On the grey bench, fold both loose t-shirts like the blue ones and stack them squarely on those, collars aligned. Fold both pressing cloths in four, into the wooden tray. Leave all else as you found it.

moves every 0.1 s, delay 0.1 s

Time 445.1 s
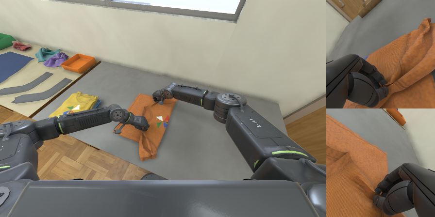C555 R490647371496600504426494567000t513537602i517549605m503547605r489544603l477545592e560578306 L471647318502600500400502496000t514463602i518450605m503451604r489455602l476453592e390578279 E500554

R504482496 L505482498500502504500
R504484497501499501500t501511495m501496498l500499500 L505484498500501504500l501501500
R503486498501499501500i499490496 L504486498500501503500
R503491498
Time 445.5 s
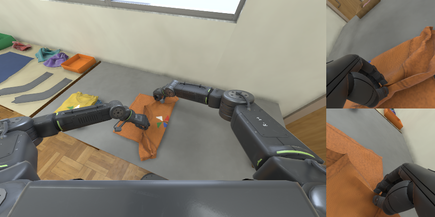C555 R491643370495600505425492566000t514537602i518549605m503547604r489543603l477545592e564576306 L472642317498600500400498498000t514463602i518450605m503451604r489455602l477454592e390577280 E500554

R502495498
L501498499
hold
hold
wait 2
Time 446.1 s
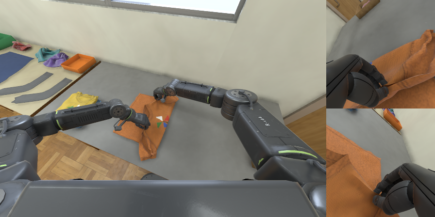C555 R492641370494600506425492565000t514537602i518549605m504547604r489543603l477544592e565575306 L472641317497600500400497498000t514463602i518450605m503451604r489455602l477454592e390576281 E500554

R501499499
Li499509497
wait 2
Lm500504499r500501500
hold
R501497498500500501500 L501497499i500510497
R502494498 L501494499500501501500t501490496
R503490498501499501500 L502490498
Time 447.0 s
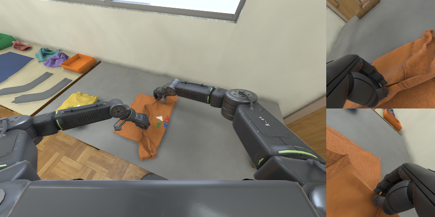C555 R492641370494600506425491565000t514537602i518549605m504547604r489543603l477544592e565575306 L472641317497600500400497498000t514463602i517451605m503452605r489456602l477454592e390576281 E500554

R503487498 L503487498500501502500r500501500l500501500
R504485498501498501500 L504486497500501502500t501489496m501504499
R504483498 L504485497500502502500i500510496
R505482498501498501500 L505484497500502502500
